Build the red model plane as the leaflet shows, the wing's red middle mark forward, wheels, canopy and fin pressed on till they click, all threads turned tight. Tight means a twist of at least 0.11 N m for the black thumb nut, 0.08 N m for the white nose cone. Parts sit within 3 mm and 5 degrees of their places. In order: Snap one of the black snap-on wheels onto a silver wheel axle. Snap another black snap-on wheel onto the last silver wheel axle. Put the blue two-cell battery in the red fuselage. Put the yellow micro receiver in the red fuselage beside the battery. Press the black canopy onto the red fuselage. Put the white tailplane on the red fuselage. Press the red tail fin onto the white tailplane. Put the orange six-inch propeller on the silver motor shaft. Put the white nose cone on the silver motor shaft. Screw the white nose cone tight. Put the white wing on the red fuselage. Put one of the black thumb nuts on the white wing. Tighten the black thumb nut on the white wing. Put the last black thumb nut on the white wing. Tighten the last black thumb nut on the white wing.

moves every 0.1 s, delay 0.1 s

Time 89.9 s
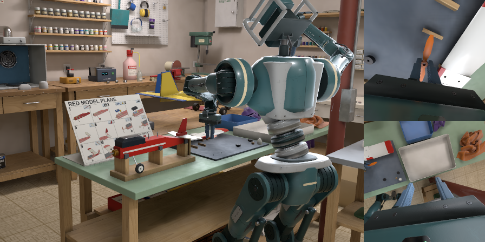C511 R641515772492593535575483564056e691510713 L540618740502600500420501560017e512542673

L481452477509503487500
Re500499500 L479452477511503486500e448481454
L479453476512504485500e454487450
L480455475511504485500e462493450
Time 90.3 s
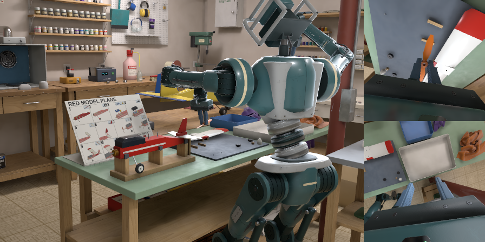C511 R641515772492593535575483564056e691510713 L531597730519597513423506563017e488531656

L480459476510503487500
L484472479508502490500
L489485484506501493500
L495494492
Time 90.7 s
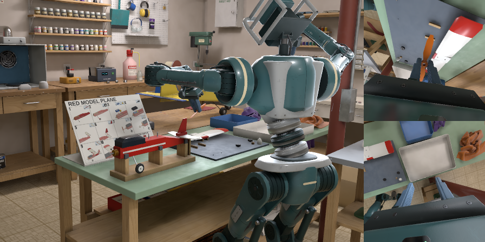C511 R641515771492593535575483564056e692510713 L523580720537589526427510568017e474530635

hold
hold
hold
L499500500
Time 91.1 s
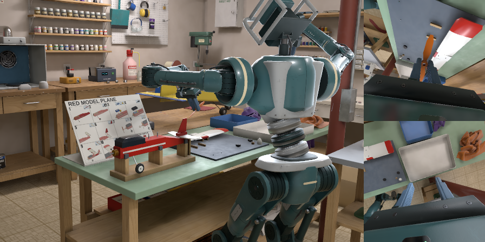C511 R641515772492593535575483564056e692510713 L522579718540587529428511568017e473530632

B499503501
B498507503
B497512505
B496517507
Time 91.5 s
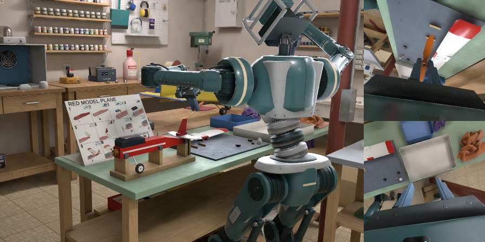C511 R640515771492593535574483565056e690510713 L521579716540587529427511568017e471530630

B494521509
B493525511
B492528512
B491531513
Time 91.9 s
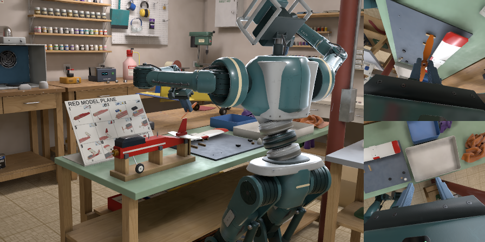C511 R630515767491593534573483566056e681510709 L512579710539587530426511566017e464530620

B491533514
B490535515
B490536516
B490536516
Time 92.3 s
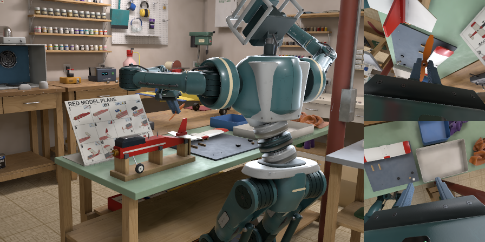C511 R611515757489593534570483570056e665510702 L496579694538587531423511563017e453530604

B490536515
B490535515
B491533514
B491531513
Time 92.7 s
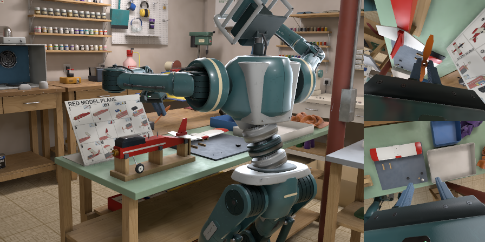C511 R594515747488593534567483572056e649510694 L482579680537587533420511559017e441530586

B492527512
B493524511
B495519508
B496515506
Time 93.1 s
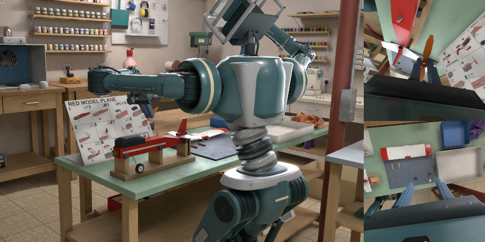C511 R578515737487593533564482575056e636510687 L469579666535587535418511556017e433530572

B497511505
B499506503
hold
hold
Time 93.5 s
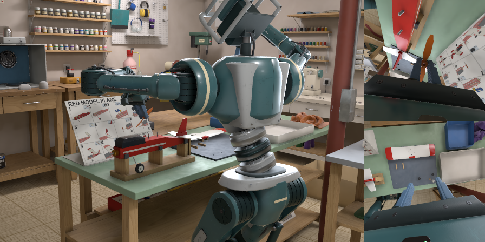C511 R571515733486593533562482576056e631510684 L463579659535587535417511555017e430530566

hold
hold
hold
hold
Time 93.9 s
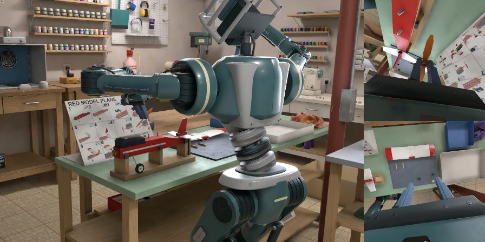C511 R571515733486593533562483576056e631510684 L463579659534587535417511555017e430530566

hold
L495495491
L488490481
L480487468
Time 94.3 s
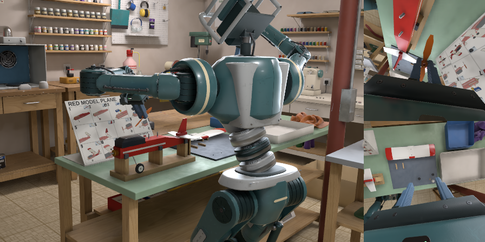C511 R571515733486593533562483576056e631510684 L462577657534587535417511555017e429530564

L474489458
L470492452
L469495450501501499500
L471499451506502495500
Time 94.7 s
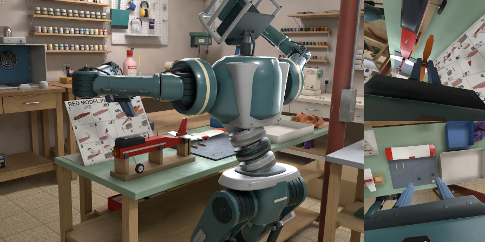C511 R571515733486593533562483576056e631510684 L450573638534587536417510555017e428530546

L471502452512503490500
L473506455518504486500
L474510457522504484500
L476517460525504483500
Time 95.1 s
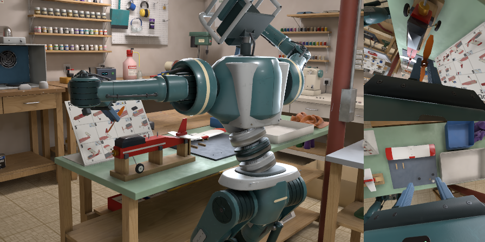C511 R571515733486593533562483576056e631510684 L438574617550570551421512561017e434533521

L480522464526504483500
L485529470526503483500
L489536475526502484500
L495542484525501486500
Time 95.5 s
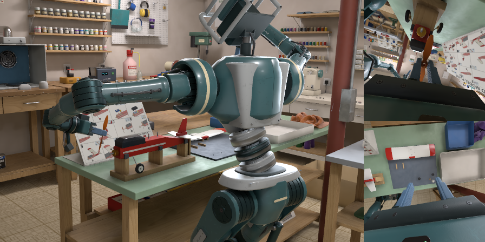C511 R571515733486593533562483576056e631510684 L430586602566531568427507568017e438535512

L499544493522500488500e489532536
L503537499514500492500
L504525503507500497500
L503513502503500499500
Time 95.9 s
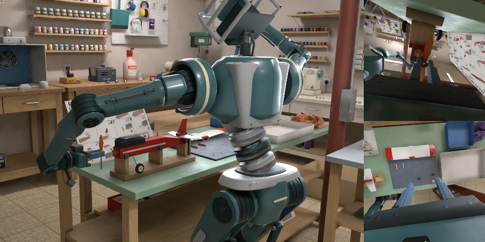C511 R571515733486593533562483576056e631510684 L429603599569502573427501569017e434547525

L501504501
hold
hold
hold
hold
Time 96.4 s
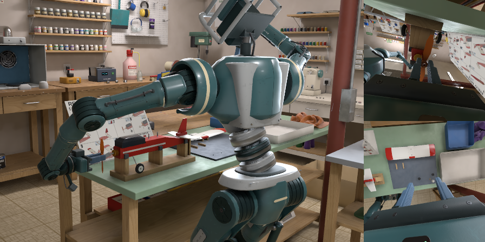C511 R571515733486593533562483576056e631510684 L430605599569500573427500569017e434550528

L505497499499501500500
L510494498499501499500
L511494497499501499500
L510495498
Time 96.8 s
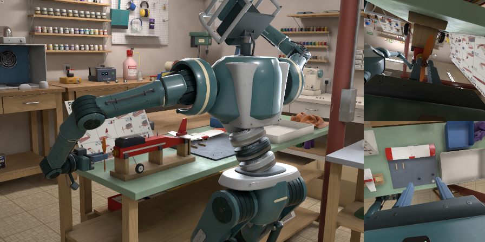C511 R571515733486593533562483576056e631510684 L432603599569500572428501569017e434549526

L506498500
L504501502
L503502502
L503502502
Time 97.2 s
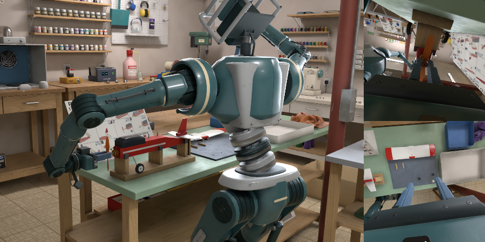C511 R571515733486593533562483576056e631510684 L435603599570500572428501570017e435547524

L503501503
L503500504
hold
hold
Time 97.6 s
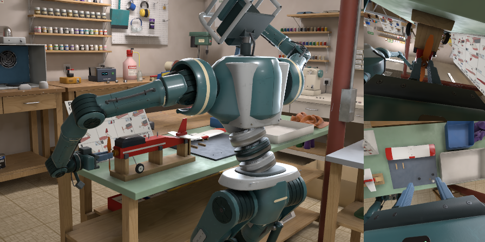C511 R571515733486593533562483576056e631510684 L437603600570500572428501570017e435548524

L500500500
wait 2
L503500503
L506500506
L507500507
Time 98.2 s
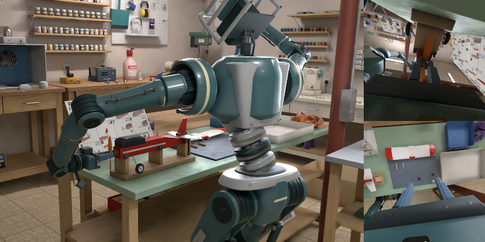C511 R571515733486593533562483576056e631510684 L437603601570500572428501570017e435548524

L507500506499500500510
L504500504499500500507
hold
hold
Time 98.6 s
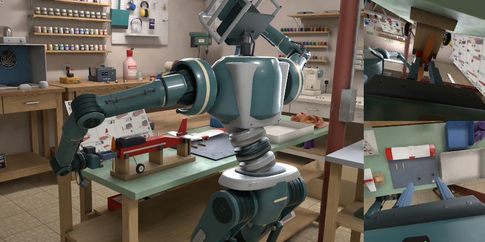C511 R571515733486593533562482576056e631510684 L439603603570501572428502570024e435547524

hold
hold
hold
L493499492
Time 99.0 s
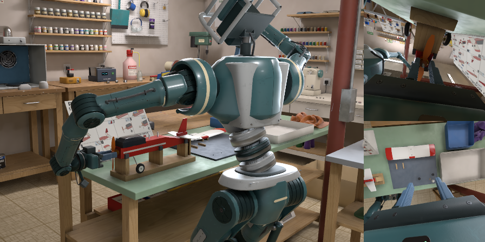C511 R571515733486593533562483576056e631510684 L439603603570501572428502570024e435547524

L485495484500500500503
L485476486500500500503
L491454493498500500505
L496442500493500502500
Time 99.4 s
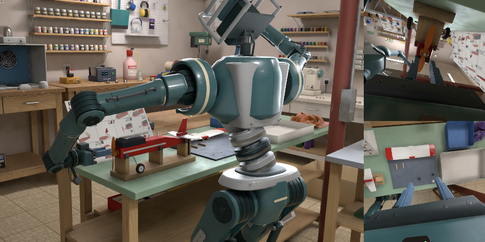C511 R571515733486593533562483576056e631510684 L434596598570501572428502570030e435545521

L499441506488499504505
L504444513484499505500
L510450519482499505505
L520464530481498506500
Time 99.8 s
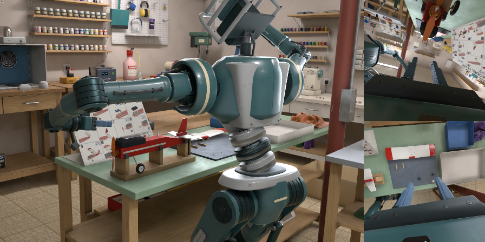C511 R571515733486593533562482576056e631510684 L435571602568520570427511568039e440533509

L529482539481497506500
L531504542482496506500
L529520541484496505500
L521522533491497502500
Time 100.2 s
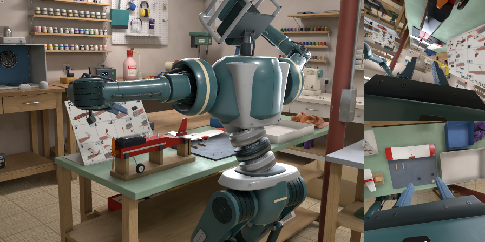C511 R571515733486593533562483576056e631510684 L447566619562546564423521560040e439533511

L514516524497499501500e490503519
L506508511
hold
hold
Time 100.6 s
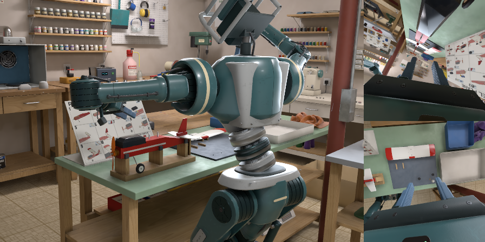C511 R571515733486593533562483576056e631509684 L452571627560550562422523558040e435535520

L500501500
hold
B502497494
B504492483
B507487470
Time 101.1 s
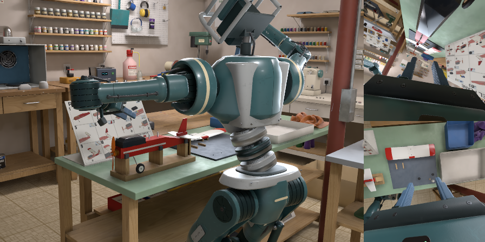C511 R572515733486593533563482576056e632509684 L453572628561550562422523558040e434535521

B510481458
B513476448
B514473441
B515470433
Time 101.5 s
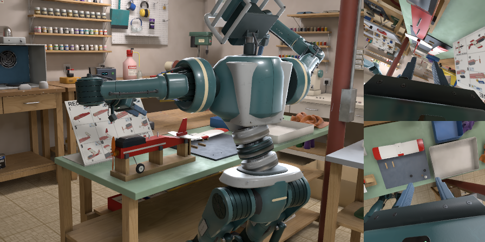C511 R591515738490593534570482569056e649509683 L462572645567550556428523565040e433535544

B516468428
B517466426
B517465425
B517466426
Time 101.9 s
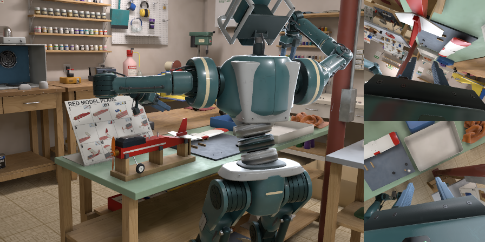C511 R638515741498593536584483551056e678509674 L490572681578550538446523581040e437535586

B515469430
B514471435
B513474442
B512477449
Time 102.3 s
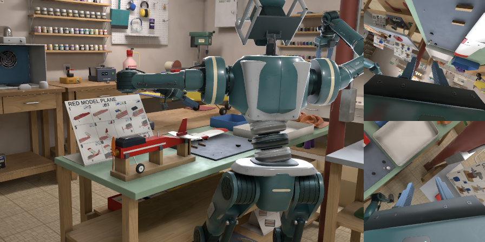C511 R676515735505593535593483534056e705509660 L520572705584550522462523590040e451535625

B510482460
B507488473
B504494485
hold
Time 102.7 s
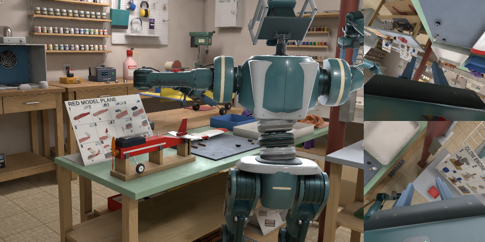C511 R703515726509593534596483520056e719509649 L544572718586550510475523594040e463535647

hold
L508502504 B500500500
L519505508
L532513512499500502500
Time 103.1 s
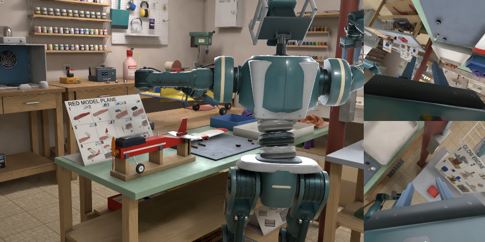C511 R705515724510593534597483519056e720509648 L546572720586550509477523594040e464535650

L540521515497498505500
L545526517493496512500
L545527517490494519500
L545529516489492523500e541485556
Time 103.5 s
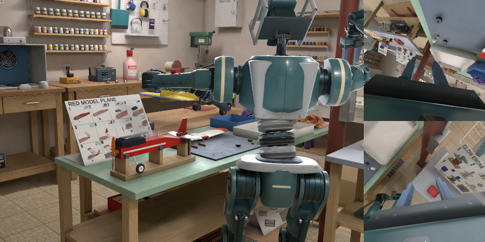C511 R706515724510593534597482518056e720509648 L564580726581558508473526593040e471538665

L542529516489490525500
L540529516490488526500
L539530516491487526500
L539530516492487526500
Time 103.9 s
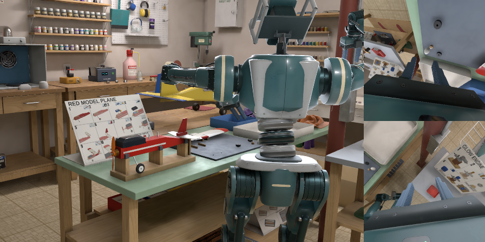C511 R706515724510593534597482518056e720509648 L583593733554584505451527583040e492531689

L538531515493487527500
L536531512495488525500
L534530510496489522500
L524525506498492516500
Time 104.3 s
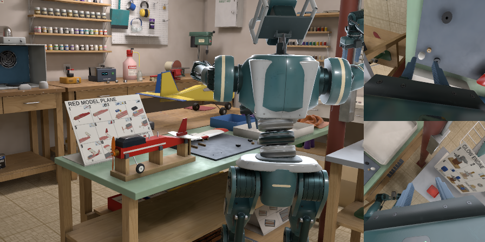C511 R706515724510593534597482518056e720509648 L600607740517599502429511569040e528530703

L514518502499495509500
L506510501500497504500
hold
L499501500
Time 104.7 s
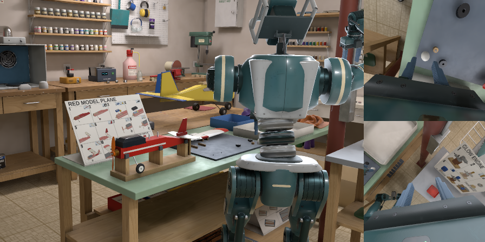C511 R706515724510593534597483518056e720509648 L607615742500600500422500563040e547535703

hold
L500502500
L499509500499501501500
L497517500
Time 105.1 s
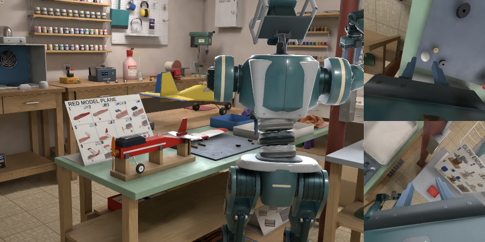C511 R706515724510593534597483518056e720509648 L607616742500600500422500563040e547535703

L498519500
L499518501
L500515500
L500511500
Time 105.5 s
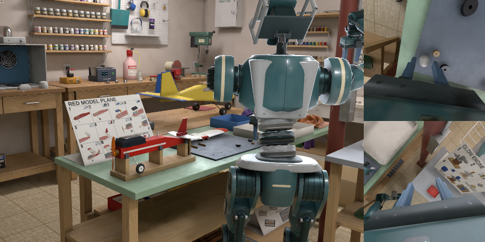C511 R706515724510593534597483518056e720509648 L606623742500600499423500563040e549540703

L500506500
hold
hold
L500500500500500500460
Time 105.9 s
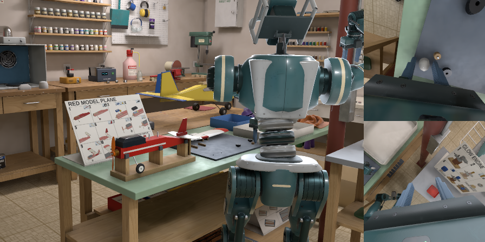C511 R706515724510593534597483518056e720509648 L606626742499600500423500563040e550542702

hold
hold
hold
hold
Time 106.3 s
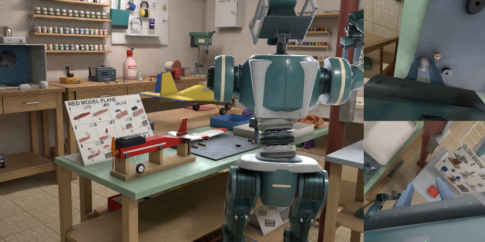C511 R706515724510593534597483518056e720509648 L606626742499600500423500563025e550542702

hold
L500486500500498499500
L499472500499494497500
L497459499497485493500e475472504
L494452497495476489500
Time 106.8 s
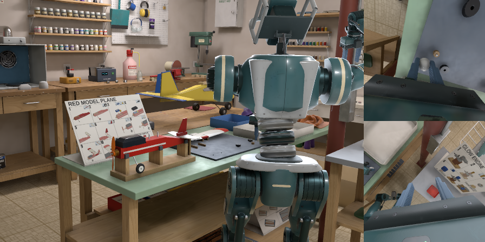C511 R706515724510593534597483518056e720509648 L606622742501600500421501561025e547538703

L491450496493471487500
L489453496491471487500
L488456496489471488500
L487458496488471488500
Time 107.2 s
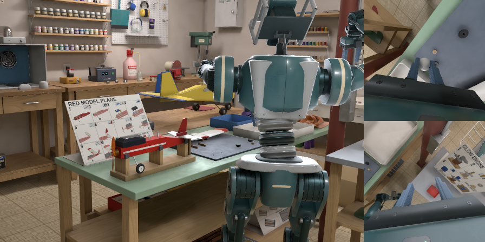C511 R706515724510593534597483518056e720509648 L602600740521598495405521523025e530527703

L485460497487472489500
L484461497485473489500
L483463496483474489500
L482463496482474489500
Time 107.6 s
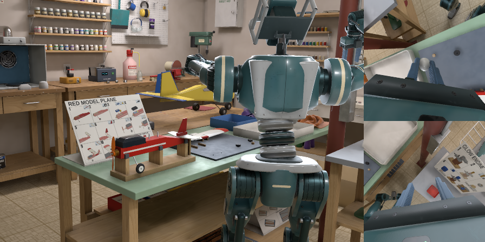C511 R706515724510593534597483518056e720509648 L597584739538592490409536481025e514522700

L480465496481475490500
L479467496480476491500
L478468496478477491500
L475471496477478490500
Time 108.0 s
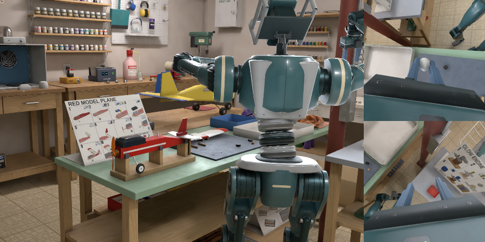C511 R706515724510593534597483518056e720509648 L587566737559579485435536433025e500520693

L471480495476479491500
L470492495475481492500
L475511497474482492500e480513485
L482528498476485492500
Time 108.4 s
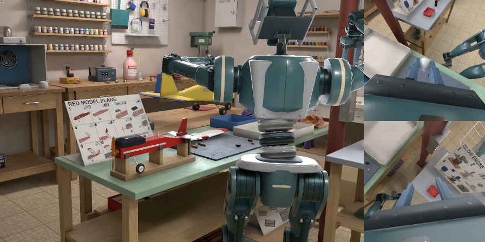C511 R706515724510593534597483518056e720509648 L575557735575564481465512407025e489522686

L490532499482489494500
L496527500489494497500
L499516500495497500500
hold
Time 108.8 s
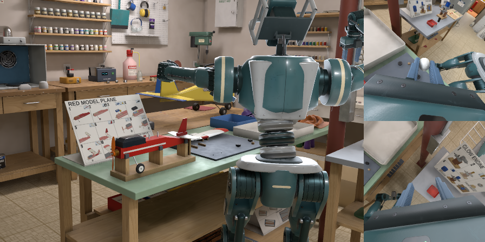C511 R706515724510593534597483518056e720509648 L570569734583551478482488402025e485530683

hold
hold
B500501502
B499503508
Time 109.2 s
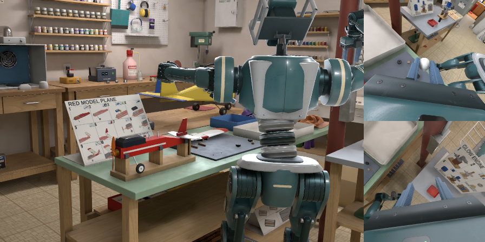C511 R706515724510593534597483518056e720510648 L570570734583551479483486402025e485530683

B498505517
B496508527
L500500500500500499500 B495511536
B494514545
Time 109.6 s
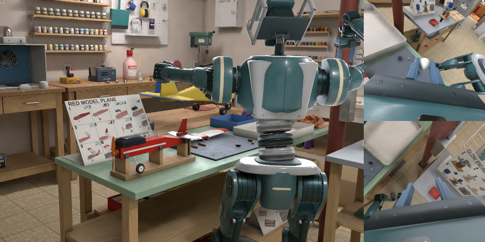C511 R698515729509593535596483523056e716510654 L562570732584551483488486402025e479530677

L499500500 B493516552
B492518558
B491520565
B490522571
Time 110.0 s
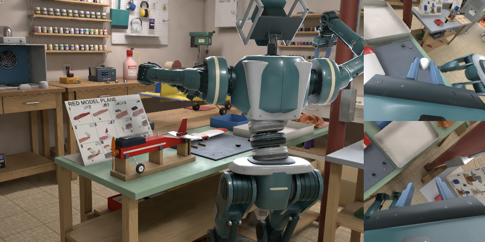C511 R671515741503593535591483538056e701510669 L537570723586550496503486401025e463530656

B490523574
B489524576
B488525580
B488524579
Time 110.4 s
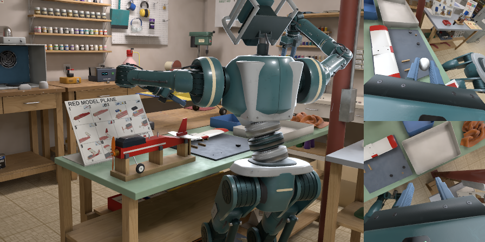C511 R629515750495594535580483557056e674509687 L502570703585551515526486404025e446530620

B489524580
B489524578
B489524577
B489522572
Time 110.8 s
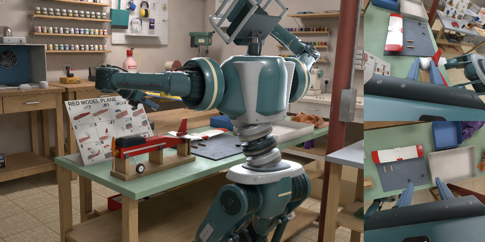C511 R583515750487594533564483575056e642509700 L471570673579551536548486413025e437530579

B490521569
B491519563
B493517557
B494515548
